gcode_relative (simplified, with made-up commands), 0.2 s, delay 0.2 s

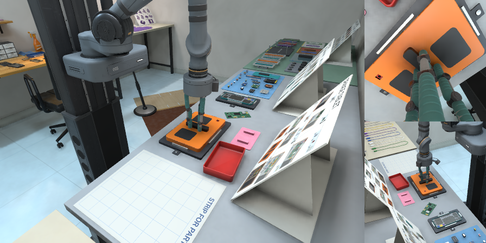R 451 71 44, -1 0 -100, 0 -100 0, 33. Base. Camera 800 -538 488, -48 71 -52, 83 55 -2

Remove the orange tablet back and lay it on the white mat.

G91 G1 X-3.2 Y-3.3 Z3.0 A0.0 B0.0 C0.0 S0.0
